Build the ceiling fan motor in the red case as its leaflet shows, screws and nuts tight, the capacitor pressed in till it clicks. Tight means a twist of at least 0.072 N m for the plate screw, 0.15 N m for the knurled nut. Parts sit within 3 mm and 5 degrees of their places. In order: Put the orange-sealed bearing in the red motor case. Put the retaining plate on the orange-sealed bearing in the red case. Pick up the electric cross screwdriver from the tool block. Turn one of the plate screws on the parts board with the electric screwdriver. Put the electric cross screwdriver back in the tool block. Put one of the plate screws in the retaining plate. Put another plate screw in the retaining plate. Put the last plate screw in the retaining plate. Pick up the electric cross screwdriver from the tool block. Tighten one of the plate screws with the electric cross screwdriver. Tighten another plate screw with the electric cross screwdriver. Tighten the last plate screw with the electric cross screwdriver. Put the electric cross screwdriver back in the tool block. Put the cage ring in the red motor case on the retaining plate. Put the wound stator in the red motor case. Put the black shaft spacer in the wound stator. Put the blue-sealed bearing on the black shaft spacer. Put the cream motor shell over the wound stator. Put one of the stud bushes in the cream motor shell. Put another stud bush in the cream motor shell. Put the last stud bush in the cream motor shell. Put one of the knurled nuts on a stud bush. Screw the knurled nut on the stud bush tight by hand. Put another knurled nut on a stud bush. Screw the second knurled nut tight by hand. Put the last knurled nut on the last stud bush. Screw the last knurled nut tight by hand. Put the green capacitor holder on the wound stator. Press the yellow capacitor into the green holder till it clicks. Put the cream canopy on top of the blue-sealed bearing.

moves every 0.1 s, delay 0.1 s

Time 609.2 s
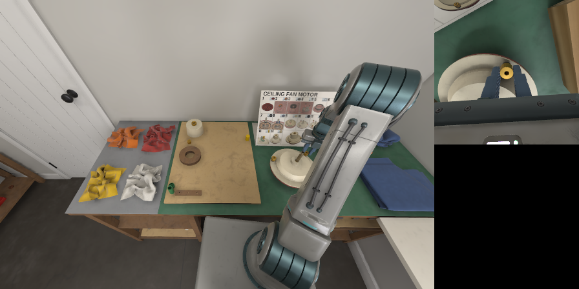C550 R608657371501600501589500454020e568541317

R500500501500547500500
R500500501500547500500
R499500501500547500500
R500500501500544500514
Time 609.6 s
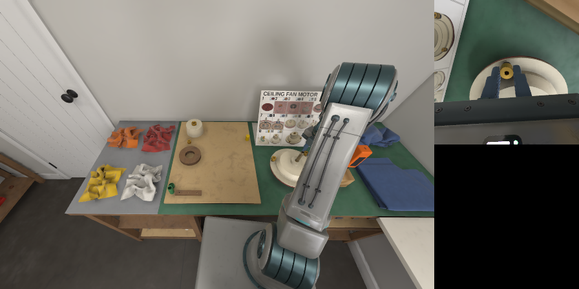C550 R609657371502600500539499408020e563542321

R500500501500528500506
hold
R500500500500502500500
R500500499500497500500
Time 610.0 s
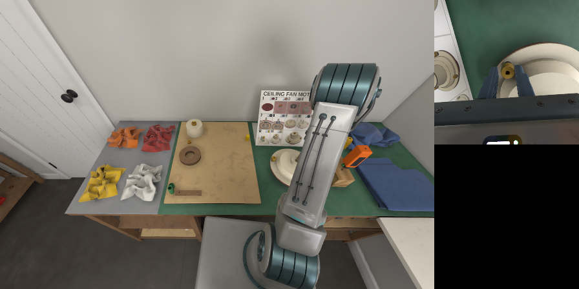C550 R609658370502600499497499400026e559543323

R500500499500480500500
R500500499500463500500
R501499499500455500500
R500499500500453500500
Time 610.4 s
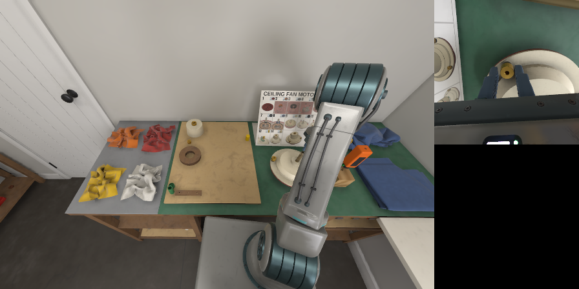C550 R609658370502600500524499403026e561542321

R500500500500453500500
R501500500500453500500
R500500500500453500500
R500500500500457500500
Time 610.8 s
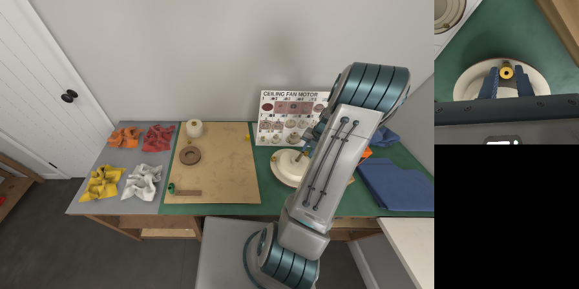C550 R608657371501600501581499441026e567541318

R500500500500473500500
R500500500500490500500
hold
R500500500500500500474
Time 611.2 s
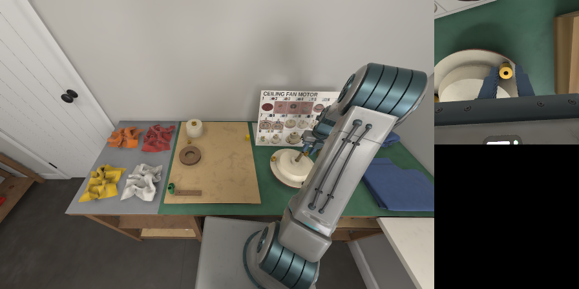C550 R608657371501600502598499479026e570541315

R500500500
hold
hold
R500500500500504500500
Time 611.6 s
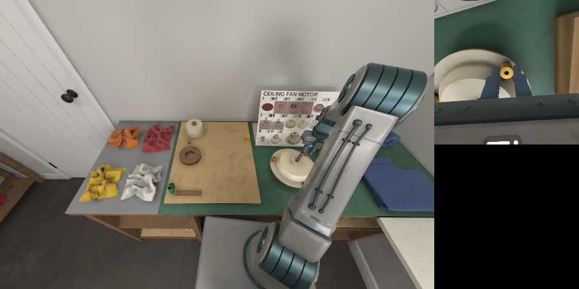C550 R607657371501600501598499479020e570541315

R500500500500520500500
R500500500500536500500
R500500500500544500500
R500500500500546500500
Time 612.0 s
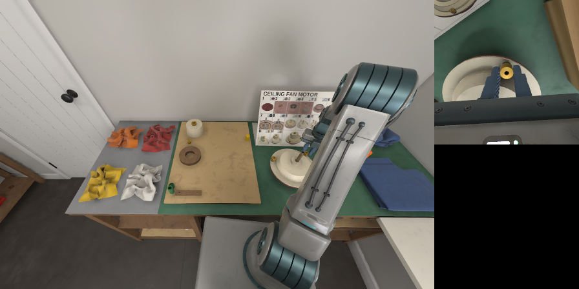C550 R608657371501600501584499446020e568541317

R500500500500547500500
R500500500500547500500
R500500500500546500500
R499501500500543500500
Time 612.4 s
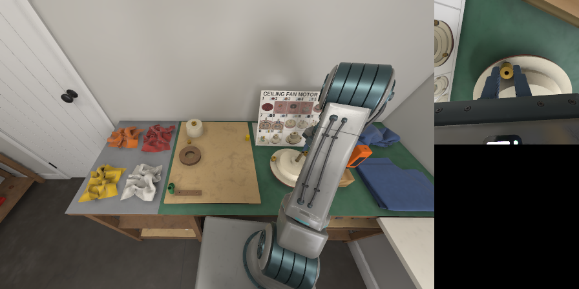C550 R609657370502600500531499405020e563542320

R499501500500527500500
R500500500500510500500
hold
hold
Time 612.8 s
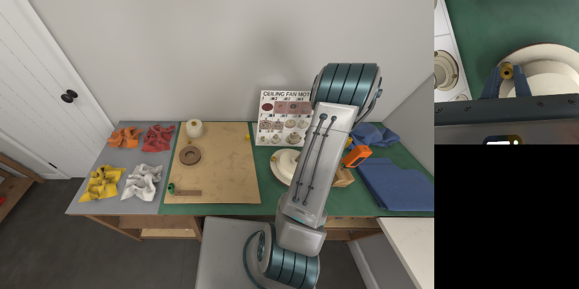C550 R609658370502600499498499400020e559543323

R500500500500500500514
R500500500500500500505
R500500500500497500500
R500500500500481500500
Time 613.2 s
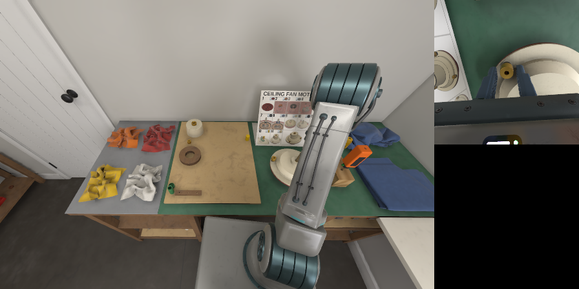C550 R609658370502600499499499400025e559543323

R500500500500464500500
R500500500500455500500
R500500500500454500500
R500500500500454500500
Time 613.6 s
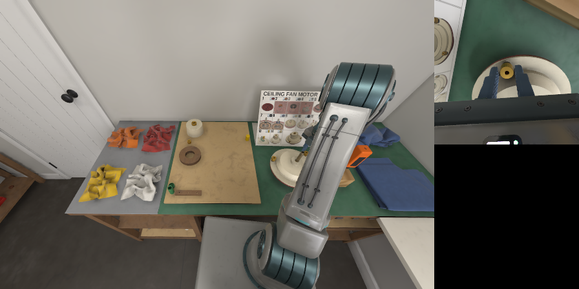C550 R609658371502600500549499413025e563542320

R500500500500454500500
R500500500500454500500
R500500500500457500500
R500500500500473500500
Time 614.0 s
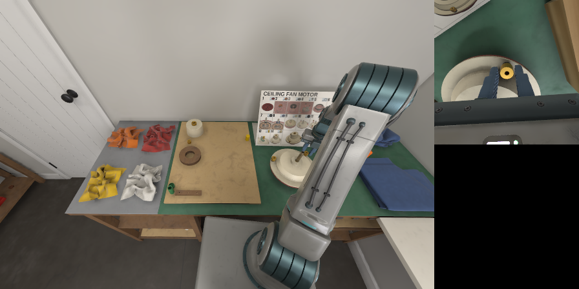C550 R608658371501600501593499462025e568541317

R500501500500490500500
hold
R500500500500500500474
hold
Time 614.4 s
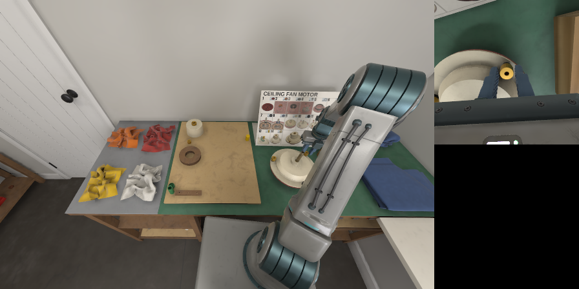C550 R607658371501600501598499478025e570541316

hold
hold
R500500500500504500500
R500500500500519500500
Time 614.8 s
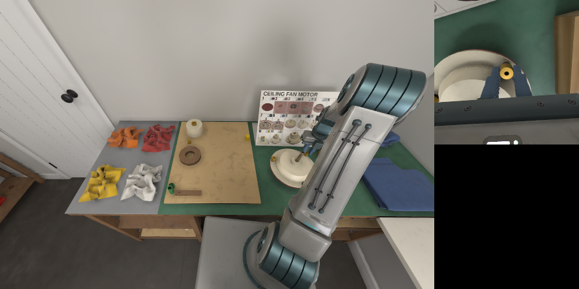C550 R607658371501600501597499478020e570541316

R500499500500536500500
R500499500500544500500
R500499500500546500500
R500499500500546500500
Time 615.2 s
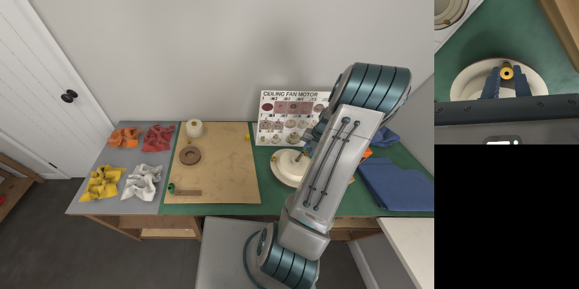C550 R608658371502600501574499432020e567542318

R499500500501546500500
R499500500501545500500
R499500500500542500515
R499500500500527500505
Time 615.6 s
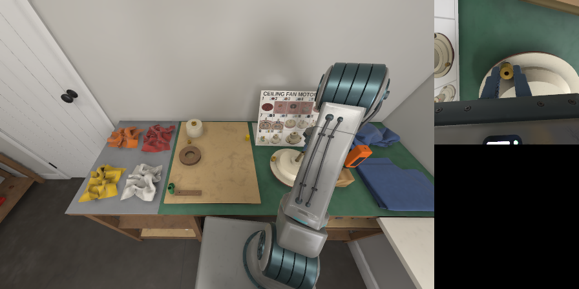C550 R609658370502600500516499401023e561542321

R500500500500507500500
R499500500500483500500
R500500499500464500500
R500500499500456501500
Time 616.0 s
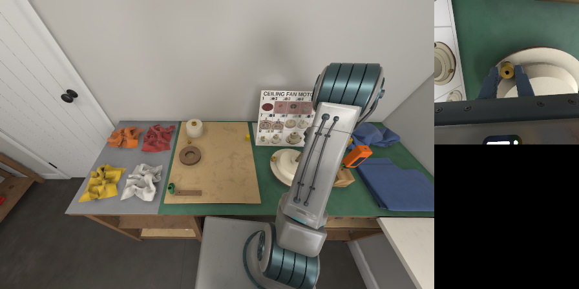C550 R609658370502600500517499401025e560543322

R500500500500455501500
R501500500500454500500
R500499500500454500500
R500499500500455500500
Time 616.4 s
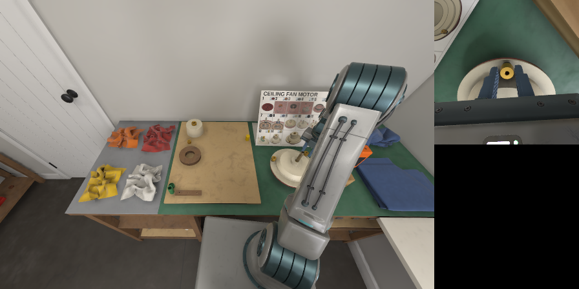C550 R608658371502600501575499434025e566542318

R500499500500458500500
R500500500500473500500
hold
hold
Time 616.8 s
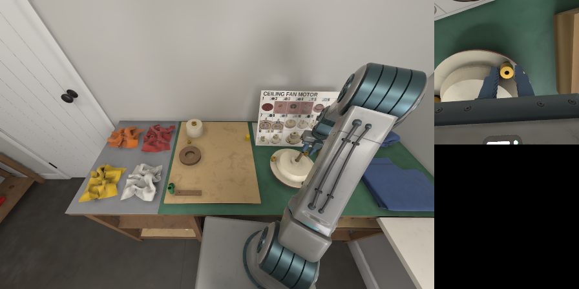C550 R607658371501600501597499477025e570541316

R500500500500500500474
hold
hold
hold
R499500500500504500500
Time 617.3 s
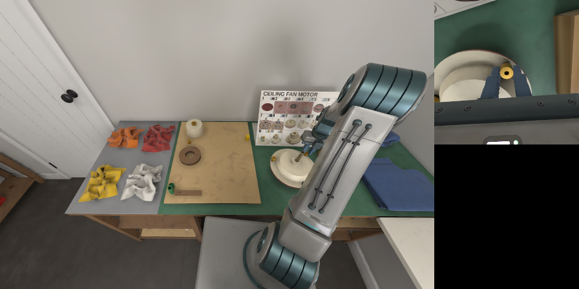C550 R607658371501600501597499477020e570541315

R500499500500519500500
R500499500500535500500
R500499500500543500500
R499499500500545500500
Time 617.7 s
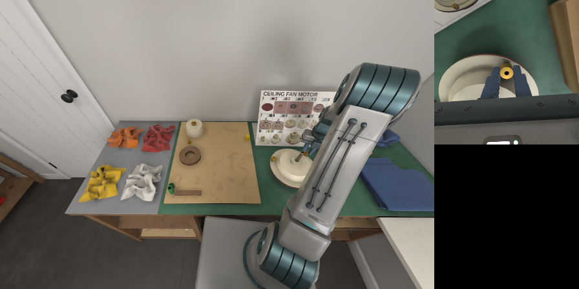C550 R608658371501600501588499452020e568541317

R500499500500545500500
R500499500500545500500
R500499500500545500500
R500498500500542500500
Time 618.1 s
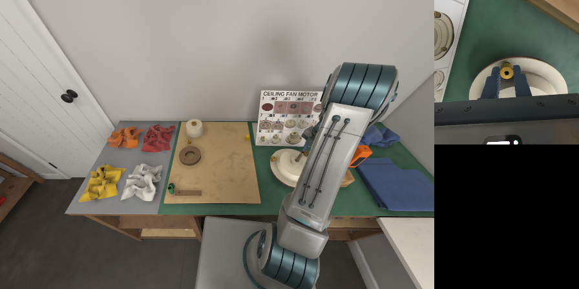C550 R609658371502600500540499408020e563542320

R500498501500527500500
hold
hold
hold
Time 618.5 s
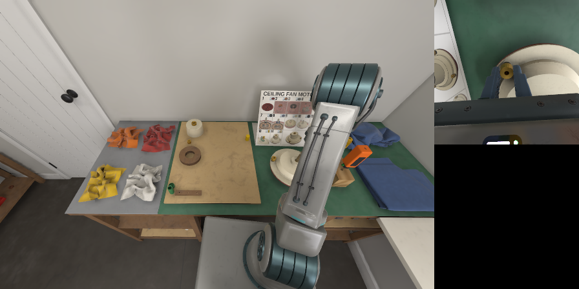C550 R609658370502600499500499400020e560543323

R500498501500500500515
R500498501500500500505
R500499500500499500500
hold
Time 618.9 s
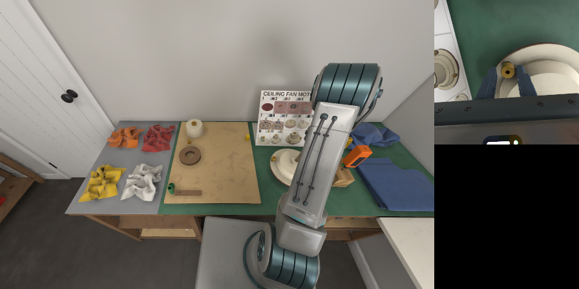C550 R609657370502600499500499400025e560543323

R500501499500490500500
R500501499500473500500
R500500500500460500500
R500499500500455500500
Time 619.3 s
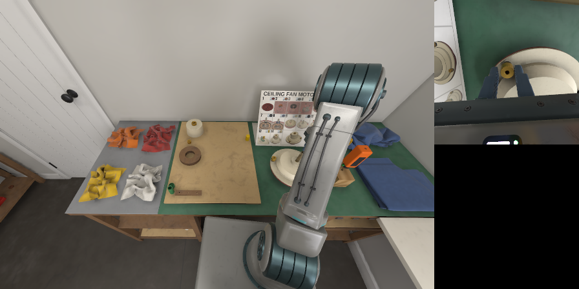C550 R609658371502600500518499402025e561543322

R500500500500455500500
R500500499500455500500
R500500499500455500500
R500500500500456500500
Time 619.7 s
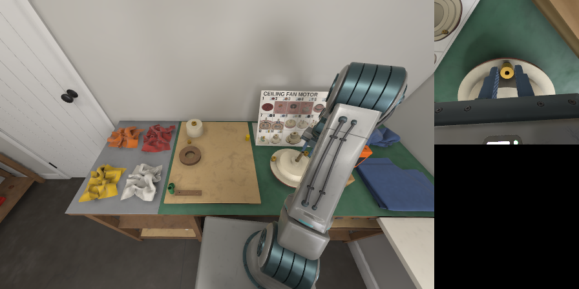C550 R608658371502600501575499434025e566542318

R500500500500466500500
R501500500500483500500
hold
hold
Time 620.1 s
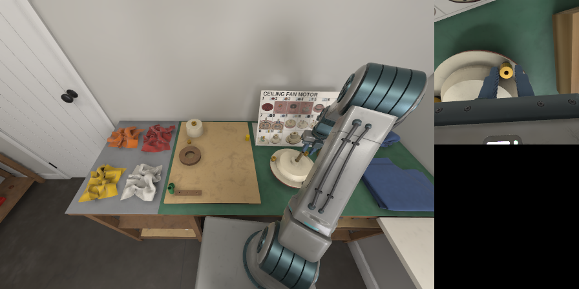C550 R608658371501600501597499476025e570541315

R500500500500500500475
hold
hold
hold
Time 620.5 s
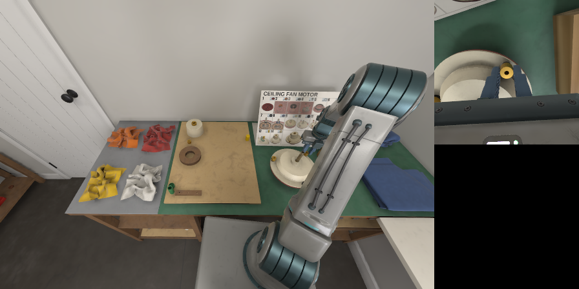C550 R608658371501600501597499476020e570541315

R500500500500510500500
R500500500500528500500
R500500500500540500500
R500499500500544500500
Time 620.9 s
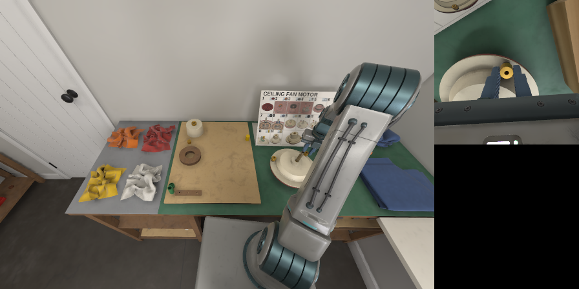C550 R608658371501600501588499452020e569541316

R500499500500544500500
R500499500500544500500
R500500501500544500500
R500500501500544500500
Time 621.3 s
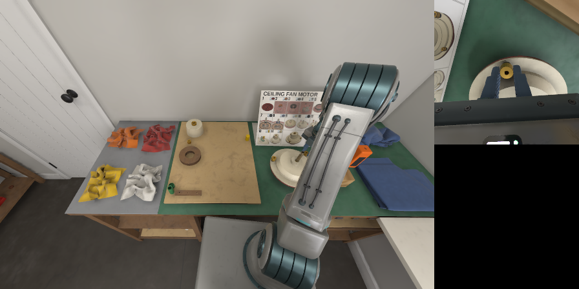C550 R609658371502600500540499408020e564542320

R500500500500535499514
R500500500500517499505
R500500500500504500500
hold
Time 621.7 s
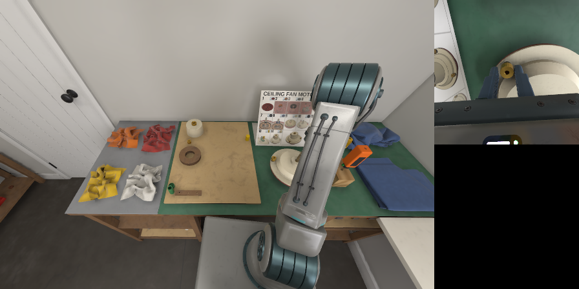C550 R609658370502600499501499400025e560543322

R500500500500490500500
R499500501500473500500
R500499501500460500500
R501499500500456500500
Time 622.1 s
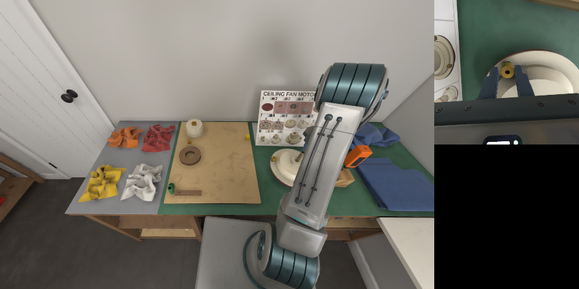C550 R609658371502600500527499404025e561543322

R500500500500456500500
R499500499500456500500
R500500499500456500500
R500499500500456500500
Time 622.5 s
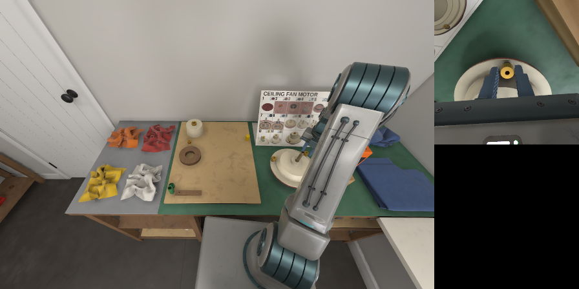C550 R608658371502600501580499440025e566541318

R500500500500466500500
R500500500500483500500
hold
hold
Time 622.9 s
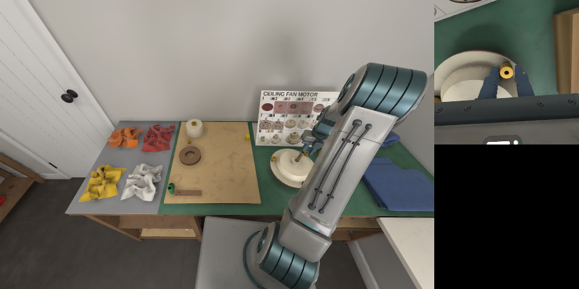C550 R607657371501600502597499476025e570541315

R500500500500501500474
hold
hold
hold
R499500500500510500500
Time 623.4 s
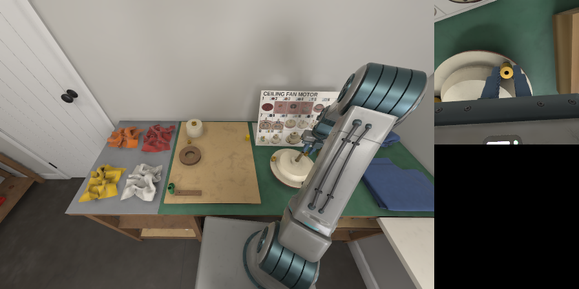C550 R607657371501600502597499475020e570541315

R499500500500527500500
R499500500500539500500
R499500500500543500500
R499500500500544500500
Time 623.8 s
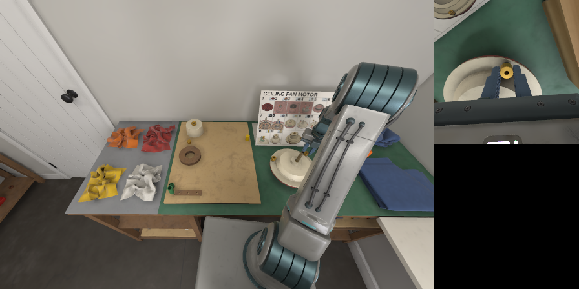C550 R608657371502600501583499444020e567541317

R499500500500544500500
R499500500500544500500
R499500501500543500500
R499500501500534500500
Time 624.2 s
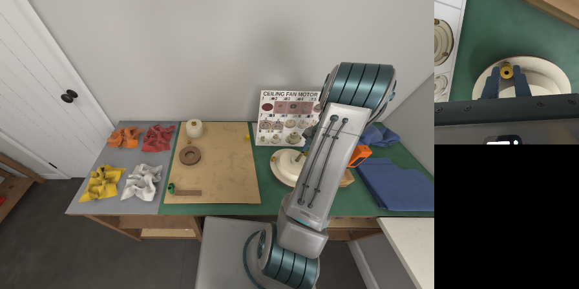C550 R609657371502600500533499405020e562542321

R499500501501517500500
hold
hold
R499500501500499501514
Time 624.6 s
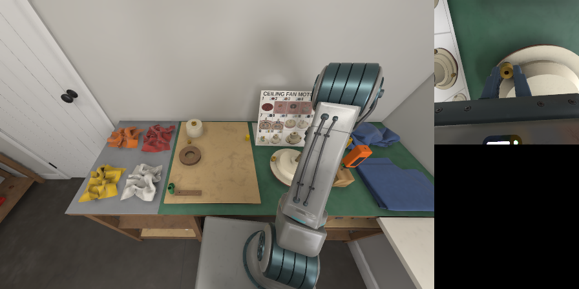C550 R609657370502600499502499400020e559543322

R499500501500499501506
hold
hold
R500500500500497500500
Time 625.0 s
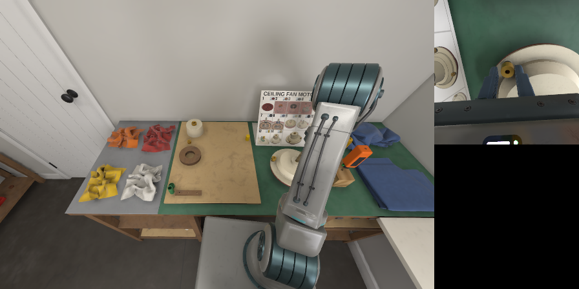C550 R609658370502600499502499400026e560543322

R500500500500482500500
R500500500500466500500
R501500499500458500500
R500501499500457500500
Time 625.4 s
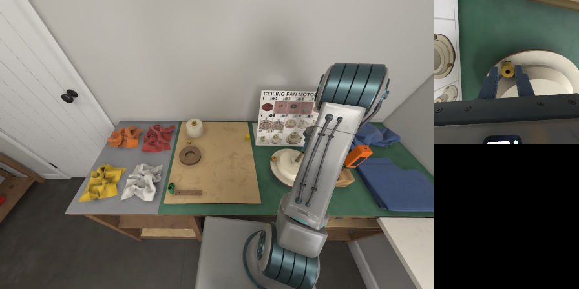C550 R609658371502600500528499404026e562542321

R499500500500457500500
R499499500500457500500
R501500500500457500500
R501501500500459500500
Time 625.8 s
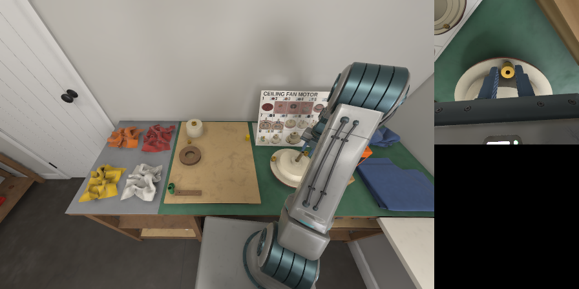C550 R608658371502600501579499439026e567541318

R501500500500474500500
hold
hold
R500500500500500500474
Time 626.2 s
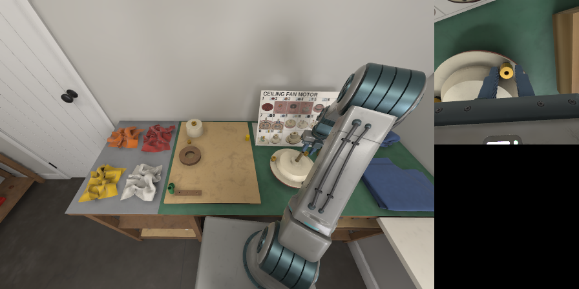C550 R607658371501600501597499474026e570541316

hold
hold
hold
R499500500500503500500
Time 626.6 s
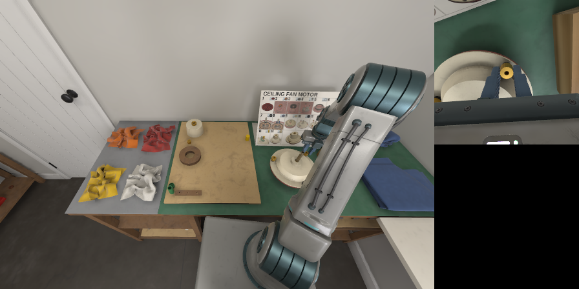C550 R607658371501600501597499474020e570541316

R499500500500518500500
R499500500500534500500
R499500500500542500500
R499500500500543500500
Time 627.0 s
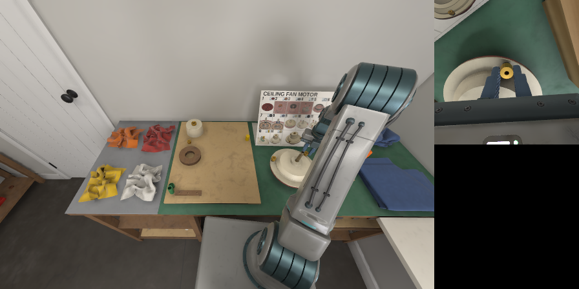C550 R608658371502600501583499444020e568541317

R499500500500543500500
R499500500501543500500
R499500500501543500500
R499500500500540500515
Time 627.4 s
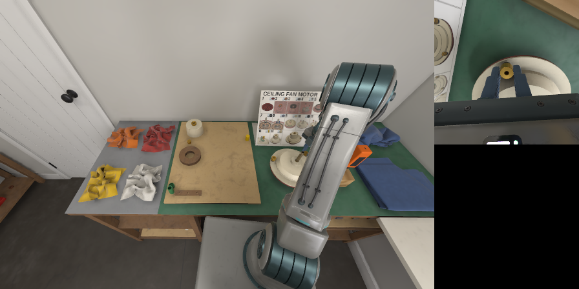C550 R609658371502600500534499406020e563542320

R499500500500526500505
hold
hold
R500500500500497500500
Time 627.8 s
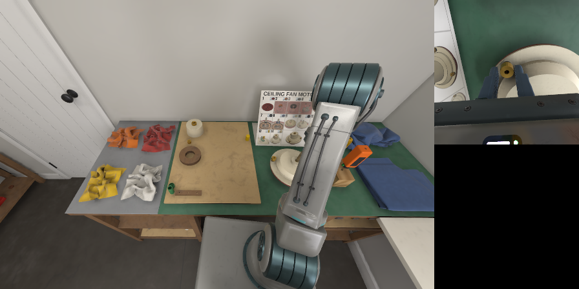C550 R609658370502600499503499400025e560543322

R500500500500482500500
R500500500500466500500
R501500499500459500500
R501500500500457501500
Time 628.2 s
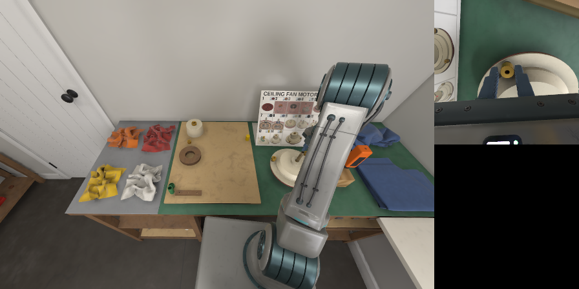C550 R609658371502600500536499407025e562542321

R500500500500457500500
R500500500500457500500
R500500499500458500500
R501500499500461500500
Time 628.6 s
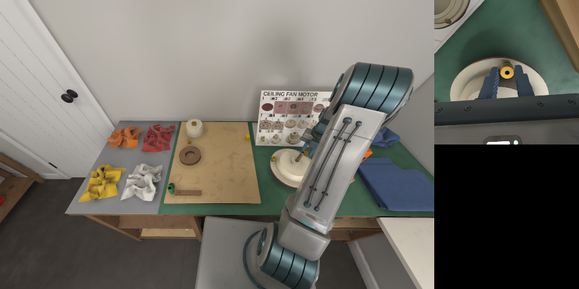C550 R608658371501600501584499446025e567541317

R500500500500475500500
hold
hold
R500500500500500500474
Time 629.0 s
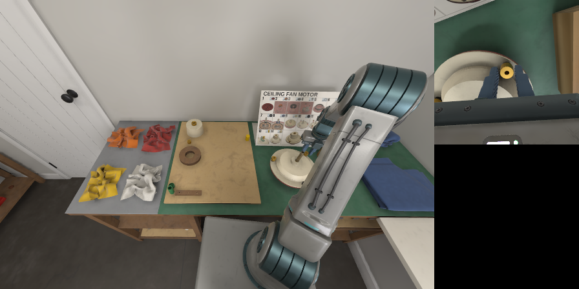C550 R607658371501600502596499473025e570541315

hold
hold
hold
R500500500500503500500
R500500500500518500500
